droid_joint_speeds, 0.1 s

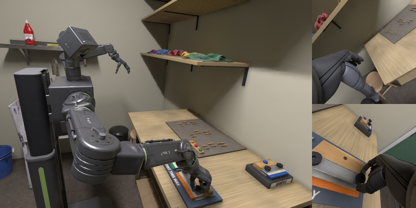R joints 104 88 -120 107 54 -48 55, 477 -472 58, 0 -1 -100, 94 -34 0, 18, tips 9 17 105, 17 58 106, 6 37 61, -8 34 54, -18 33 49. L joints 38 119 -15 108 115 -70 10, 378 448 372, 0 0 -100, -100 0 0, 81, tips 13 10 103, 18 -89 104, 3 -90 105, -11 -90 102, -24 -88 86. Torso joints 664. Base. Camera 95 -868 559, 39 87 -31, 92 -39 6

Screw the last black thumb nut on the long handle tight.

[0.00, 0.00, 0.00, 0.00, 0.00, 0.00, 0.00, 0.88, -0.024, 0.026, 0.001, 0.012, -0.020, 0.001, 0.000, 0.000, 0.000, 0.000, 0.000, 0.000, 0.000, 0.000, 0.000, 0.00, 0.00, 0.00, 0.00, 0.00, 0.00, 0.00, 0.00, 0.000, 0.000, 0.000, 0.000, 0.000, 0.000, 0.000, 0.000, 0.000, 0.000, 0.000, 0.000, 0.000, 0.000, 0.000, 0.000, 0.000, 0.000, 0.00]
